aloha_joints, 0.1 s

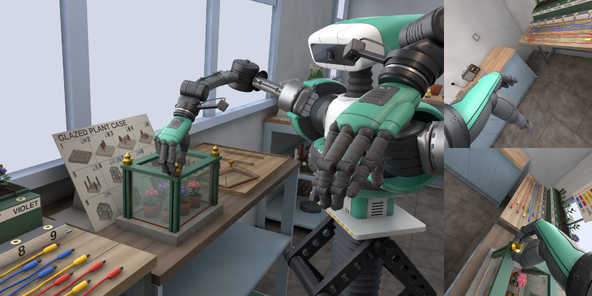R joints 119 50 -109 111 98 -49 11, 480 -77 210, -1 0 -100, 65 76 -1, 17, tips 14 30 124, 23 63 125, 6 61 124, -10 40 59, -21 40 54. L joints 72 125 -36 121 102 -80 30, 299 484 372, 0 1 -100, -91 -42 0, 96, tips 15 12 123, 21 -106 124, 4 -106 125, -13 -107 122, -28 -104 102. Torso joints 288. Base. Camera 562 937 550, -19 -95 -26, -98 18 5
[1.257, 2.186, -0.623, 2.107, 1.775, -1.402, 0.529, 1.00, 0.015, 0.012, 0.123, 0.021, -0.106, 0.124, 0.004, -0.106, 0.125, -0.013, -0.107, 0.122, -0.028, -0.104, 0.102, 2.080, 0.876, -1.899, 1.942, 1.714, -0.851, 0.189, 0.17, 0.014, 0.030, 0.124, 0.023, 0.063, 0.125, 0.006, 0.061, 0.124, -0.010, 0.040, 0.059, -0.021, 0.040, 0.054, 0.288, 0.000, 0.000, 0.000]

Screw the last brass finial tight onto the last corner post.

[1.258, 2.187, -0.622, 2.105, 1.776, -1.403, 0.527, 1.00, 0.015, 0.012, 0.123, 0.021, -0.106, 0.124, 0.004, -0.106, 0.125, -0.013, -0.107, 0.122, -0.028, -0.104, 0.102, 2.216, 0.807, -2.012, 2.050, 1.406, -0.928, 0.888, 0.02, 0.017, 0.047, 0.118, 0.022, 0.054, 0.122, 0.005, 0.053, 0.121, -0.010, 0.041, 0.058, -0.021, 0.041, 0.052, 0.287, 0.000, 0.000, 0.000]
